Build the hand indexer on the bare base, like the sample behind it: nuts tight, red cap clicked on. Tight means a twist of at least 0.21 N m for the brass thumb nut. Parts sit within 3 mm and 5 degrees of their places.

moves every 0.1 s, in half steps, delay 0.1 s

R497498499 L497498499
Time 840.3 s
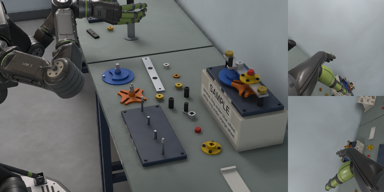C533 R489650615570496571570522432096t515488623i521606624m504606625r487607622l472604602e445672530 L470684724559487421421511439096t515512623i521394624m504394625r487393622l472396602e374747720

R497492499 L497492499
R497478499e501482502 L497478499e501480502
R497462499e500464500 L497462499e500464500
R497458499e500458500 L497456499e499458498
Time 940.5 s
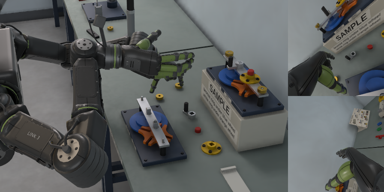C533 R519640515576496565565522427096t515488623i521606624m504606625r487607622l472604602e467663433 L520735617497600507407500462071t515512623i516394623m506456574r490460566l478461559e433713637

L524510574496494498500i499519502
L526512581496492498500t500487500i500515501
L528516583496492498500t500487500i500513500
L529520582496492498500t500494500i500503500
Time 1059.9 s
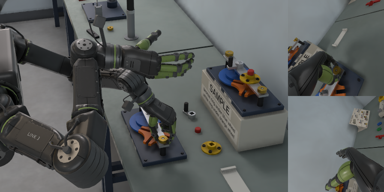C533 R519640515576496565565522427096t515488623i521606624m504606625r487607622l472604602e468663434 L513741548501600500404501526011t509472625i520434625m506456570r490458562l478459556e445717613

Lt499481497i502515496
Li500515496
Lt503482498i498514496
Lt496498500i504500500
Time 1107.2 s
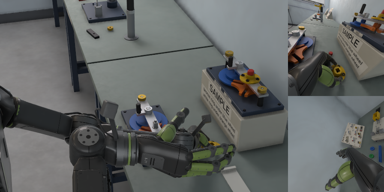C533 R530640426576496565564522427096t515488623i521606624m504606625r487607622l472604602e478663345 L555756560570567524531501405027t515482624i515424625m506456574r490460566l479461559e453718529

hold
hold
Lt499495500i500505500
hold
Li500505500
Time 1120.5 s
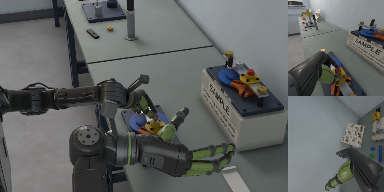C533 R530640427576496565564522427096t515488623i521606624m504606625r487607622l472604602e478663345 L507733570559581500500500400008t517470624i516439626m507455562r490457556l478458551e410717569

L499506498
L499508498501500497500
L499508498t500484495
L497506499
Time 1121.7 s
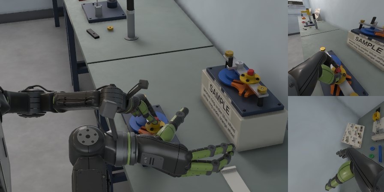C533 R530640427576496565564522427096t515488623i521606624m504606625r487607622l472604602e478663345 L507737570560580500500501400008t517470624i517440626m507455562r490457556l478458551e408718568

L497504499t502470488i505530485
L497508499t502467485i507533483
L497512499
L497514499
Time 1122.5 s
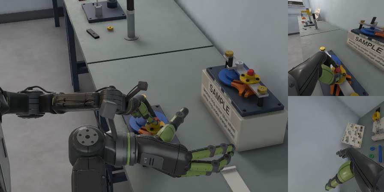C533 R529640426576496565564522427096t515488623i521606624m504606625r487607622l472604602e478663345 L508738570561579501500501400007t518470624i516440625m507455562r490457556l478458551e408719568

L498498501499500503500
hold
hold
hold
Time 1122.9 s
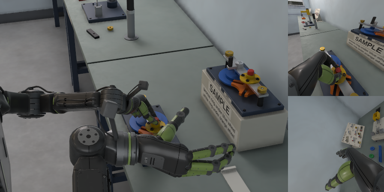C533 R530640427576496565564522427096t515488623i521606624m504606625r487607622l472604602e478663345 L508737570560580500500501400007t518470624i516440625m507455562r490457556l478458551e408719568

hold
L497498499498500501500
L497496499
L497494499t500467486
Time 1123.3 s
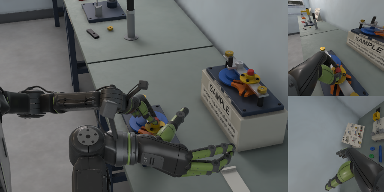C533 R530640427576496565564522427096t515488623i521606624m504606625r487607622l472604602e478663345 L507737570560580500500500400007t518470624i516440625m507455562r490457556l478458551e408719568

L497492499t498474490i505526488
Lt497482495i503519493r500499499l500499499
Lt498485495i503516494l500499500
Lt499481494i504520493
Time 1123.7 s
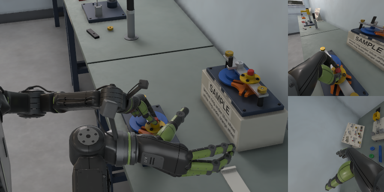C533 R530640427576496565564522427096t515488623i521606624m504606625r487607622l472604602e478663345 L507737570560580500500500400008t516471624i516440626m507455562r490456555l478458550e408719568

Lt500477492i504523491r500500501
Lt500481494i502519493
L499494498t500494499i499507498r500500499
L497494499t501502500i499499500r500500499
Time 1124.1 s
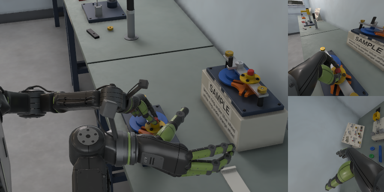C533 R530640427576496565564522427096t515488623i521606624m504606625r487607622l472604602e478663345 L508737570560580500500500400008t515471624i516440626m507455562r490457556l478457551e408719568

L497494499t501503500i500497500
L497494499t501505499i499495499
L499494498t500507500i499490499m500501505r500503503l500501501
Lt499504500i499492499m500501504r500502506l500502503
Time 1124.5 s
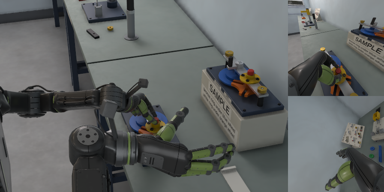C533 R529640427576496565564522427096t515488623i521606624m504606625r487607622l472604602e478663345 L507736570560580500500500400016t516476624i515434625m507455563r490457556l478458551e408718568

Lt500501500i500495500m499501509r500503506l501502505
Lt500499500m499501507r500501506l501502506
L497494499t500505500i500494500m499500506r500500504
L491474497t500508500i500492500m500500502r500499503l500500503
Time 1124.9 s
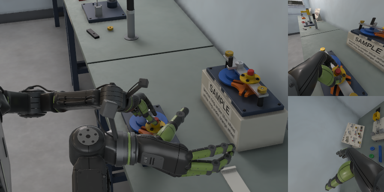C533 R530640427576496565564522427096t515488623i521606624m504606625r487607622l472604602e478663345 L508735570560580500500500400021t515478624i515428625m506457572r490460563l478460557e409718568

L483450497m500499502r500500502l500500502
L474434494r500500502
L466426489e500472517
L463424489r500500501e501468519
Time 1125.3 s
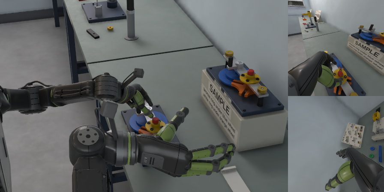C533 R530640427576496565564522427096t515488623i521606624m504606625r487607622l472604602e478663345 L502722568560580500500500400032t515485624i515421625m506456574r490460566l478460559e408714571

L464428490
L470440491
L477452494
L486472497
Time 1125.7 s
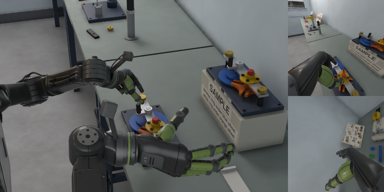C533 R530640427576496565564522427096t515488623i521606624m504606625r487607622l472604602e478663345 L496710567560580500500500400032t515486624i515421625m506456574r490460566l478460559e409710573

hold
L499498498
hold
hold
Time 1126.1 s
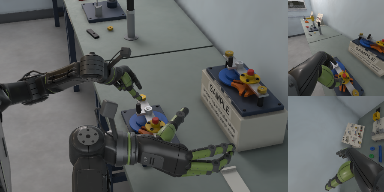C533 R530640427576496565564522427096t515488623i521606624m504606625r487607622l472604602e478663345 L496708567560580500500500400032t515486624i515421625m506456574r490460566l478460559e409709574

hold
hold
hold
hold
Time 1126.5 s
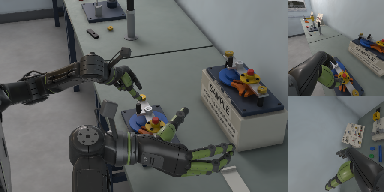C533 R530640427576496565564522427096t515488623i521606624m504606625r487607622l472604602e478663345 L496708567560580500500500400032t515486624i515421625m506456574r490460566l478460559e409709574

done
